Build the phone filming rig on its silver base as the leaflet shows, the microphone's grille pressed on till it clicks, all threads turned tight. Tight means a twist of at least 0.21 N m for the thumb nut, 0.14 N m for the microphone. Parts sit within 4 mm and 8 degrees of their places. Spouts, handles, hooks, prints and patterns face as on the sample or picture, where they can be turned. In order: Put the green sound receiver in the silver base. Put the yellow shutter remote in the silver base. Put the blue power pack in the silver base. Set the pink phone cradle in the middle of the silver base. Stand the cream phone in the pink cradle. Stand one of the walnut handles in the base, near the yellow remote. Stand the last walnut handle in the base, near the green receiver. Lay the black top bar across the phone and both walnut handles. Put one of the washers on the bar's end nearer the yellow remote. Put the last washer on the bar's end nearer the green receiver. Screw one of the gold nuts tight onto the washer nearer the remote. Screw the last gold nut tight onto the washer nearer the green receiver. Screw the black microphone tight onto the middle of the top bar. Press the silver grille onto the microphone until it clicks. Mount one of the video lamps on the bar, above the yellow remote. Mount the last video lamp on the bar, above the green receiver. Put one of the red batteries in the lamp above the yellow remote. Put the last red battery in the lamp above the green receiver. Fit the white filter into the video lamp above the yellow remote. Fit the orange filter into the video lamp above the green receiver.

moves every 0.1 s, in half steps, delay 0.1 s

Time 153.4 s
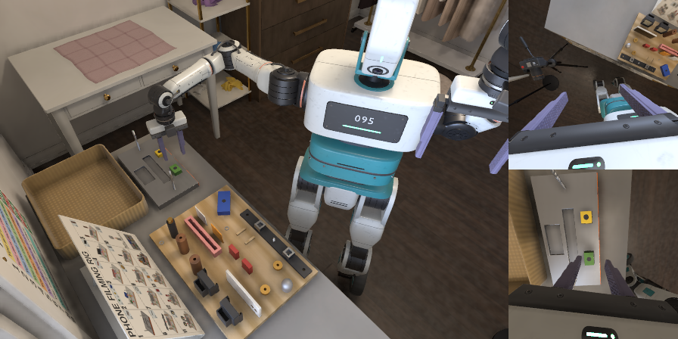C548 R427741478499600500589501545057e477667535 L600633372500600500405500531128e664594399

R574494430500522497500e486508489
R574494430499522499500e482508484
R576492429499522499500e473504478
R576492432499522499500e465498470
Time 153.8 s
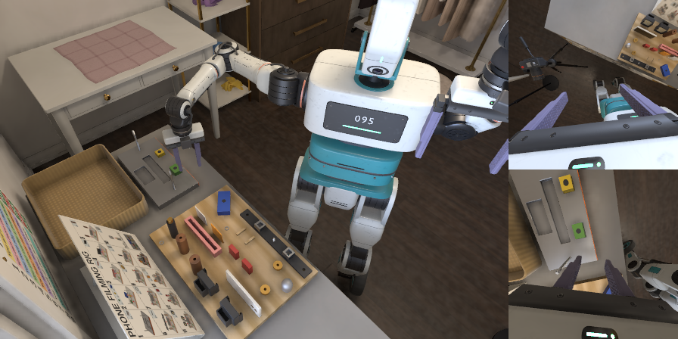C548 R444739463499600500596501529057e473668531 L600633372500600500405500531128e664593399

R576492432499522499500e459500464
R574492430499522499500e451494456
R573498432499520499500e444488443
R570506434499520499500e443486436
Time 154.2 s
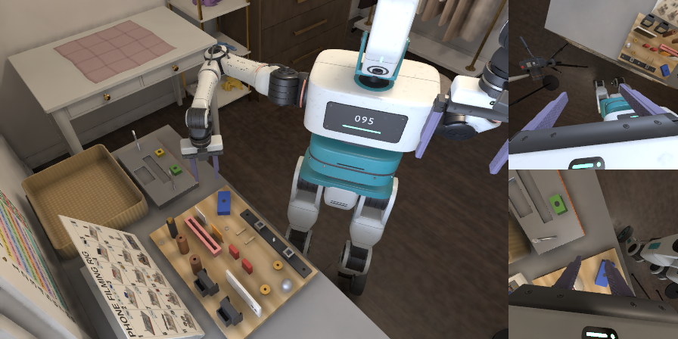C548 R460737448499600500599501513057e462667521 L600633372500600500405500531128e664593399

R556518448499516499500e453488440
R536534468499510499500
R519542482499506499500
R507540493
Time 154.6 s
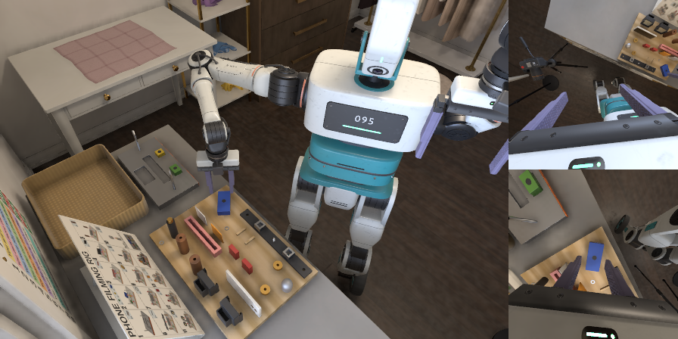C548 R471743438499600500600501503057e454664510 L600633372500600500405500531128e664593399

R501526499
R500510500
hold
hold
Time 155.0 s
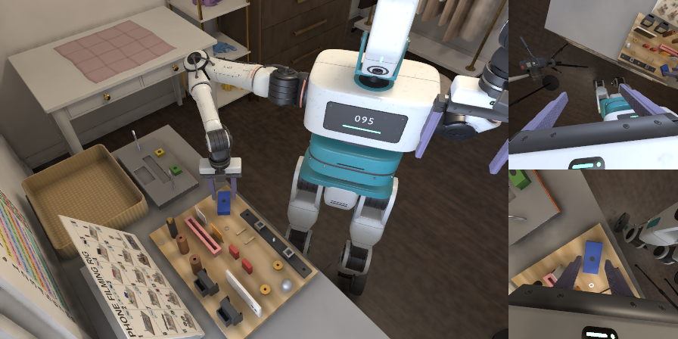C548 R472747438500600500600500503057e453663509 L600633372500600500405500531128e664593399

hold
R500500500
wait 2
R497512500
R497524500e493490487
R497528500e490484484
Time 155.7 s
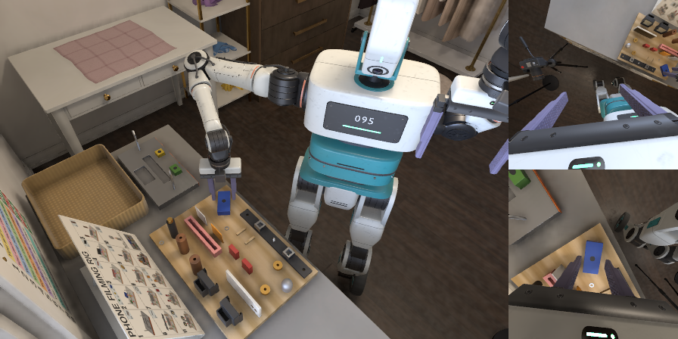C548 R471749438500600500600500503057e452662508 L600633372500600500405500531128e664593399

R497526500
R500524500
R500520500
R500510500
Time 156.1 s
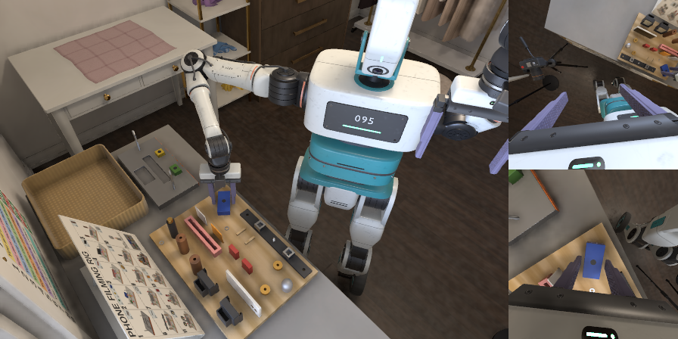C548 R471755438500600500600500503057e451661505 L600633372500600500405500531128e664593399

R501504501
hold
R500500500
R500500500500500500483
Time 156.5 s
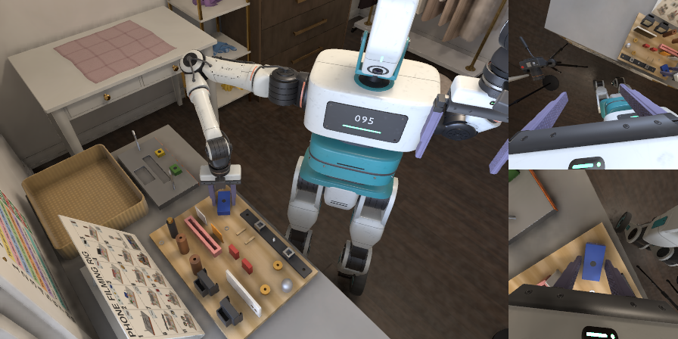C548 R471756438500600500600500503057e451661505 L600633372500600500405500531128e664593399

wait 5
R500500500500500500495
hold
hold
R500486500
